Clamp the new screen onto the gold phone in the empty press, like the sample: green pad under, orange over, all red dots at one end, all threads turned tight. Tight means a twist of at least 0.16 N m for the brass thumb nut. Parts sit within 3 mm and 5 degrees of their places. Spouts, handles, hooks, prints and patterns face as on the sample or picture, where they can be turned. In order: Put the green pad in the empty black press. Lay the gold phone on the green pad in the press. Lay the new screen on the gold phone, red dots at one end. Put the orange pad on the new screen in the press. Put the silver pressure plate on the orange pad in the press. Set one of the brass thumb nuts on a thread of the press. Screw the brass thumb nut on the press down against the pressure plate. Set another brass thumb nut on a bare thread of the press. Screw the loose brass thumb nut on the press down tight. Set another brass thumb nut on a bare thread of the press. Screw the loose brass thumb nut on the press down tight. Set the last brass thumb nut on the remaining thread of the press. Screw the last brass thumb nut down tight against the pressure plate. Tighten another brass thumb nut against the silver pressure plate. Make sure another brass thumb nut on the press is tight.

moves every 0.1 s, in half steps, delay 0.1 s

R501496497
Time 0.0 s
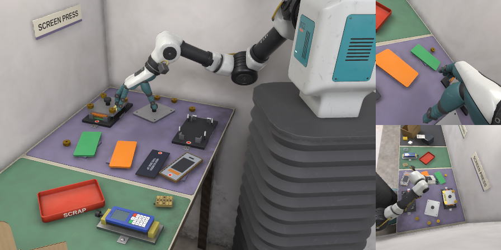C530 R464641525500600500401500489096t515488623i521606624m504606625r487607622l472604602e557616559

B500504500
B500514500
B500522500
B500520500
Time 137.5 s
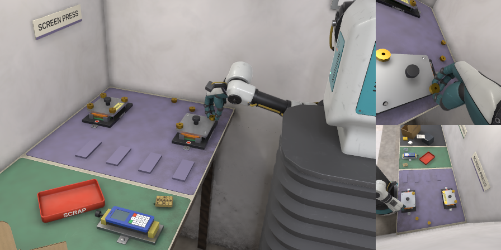C530 R532657543500600500450500587011t512533623i526563625m505556623r490543556l478542551e618630498

Rt518530486i494478491m500494497
R495498498500496500500t512519493i496487495m500496498
R492496497500486500500t502503499i499498499m500499499
R492496497500482500500t500498500i501501500m500502500
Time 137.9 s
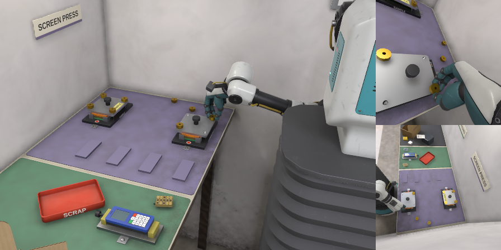C530 R532657543500600500446500584013t511532623i525564625m505557623r490543556l478542551e619630499

R494498497500486500500t500497500i501504500m500504500
Rt502493500i501508500m500509501r500499501l500499501
R495496496500496500500t504492501i499508500m501512502r500497503l500500503
Rt504493501i498503500m501510502r500498506l500499504
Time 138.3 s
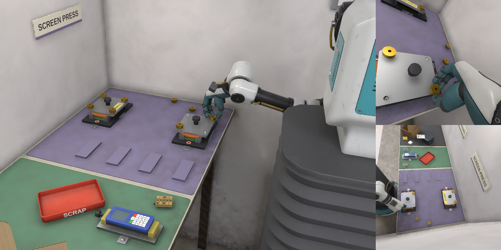C530 R531657543500600500441500581025t512527623i526569625m505563623r490542557l478542551e620629501

Rt502497500m501505501l501498506
Rt501500500r500500503
Ri499499500r500500502l500499502
R499498498r500500502l500500502
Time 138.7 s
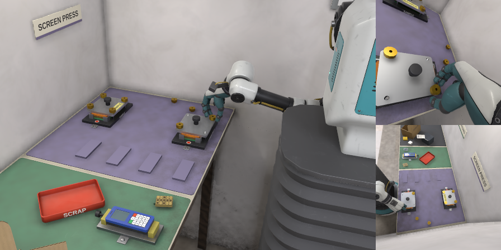C530 R531657543500600500441500580033t515523624i524570625m506570625r490540563l478540558e620629501

R499490498r500500502
R497472499r500500502
R489458510t500490500i500511500m500511500r500500502l501499501
R469460536500502500500t500487500i500514500m500514500
R450468564500504500500i500511500
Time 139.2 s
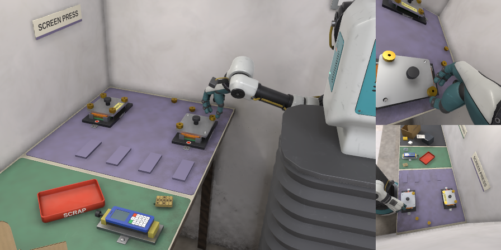C530 R530653544500600500440500580037t515521624i524572625m506573625r490540565l478539559e619628504

R441482578500506500500m500505500
R435488583500506500500
R435494583500504500500
R436496585500504500500
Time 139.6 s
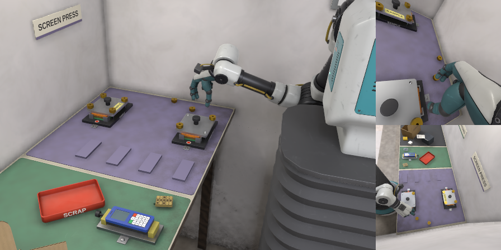C530 R516648562500600500444501583059t515510624i524583625m506584625r490540566l479539560e600622516

R438498584503506501500
R439504581503506501500
R440514576
R448526565501504502500
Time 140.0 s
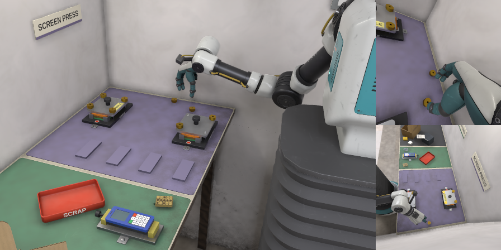C530 R503649581500600499447501585059t515510624i524583625m506584625r490540566l479539560e581615520

R462538549503504501500
R477542530
R490536512
R498524501
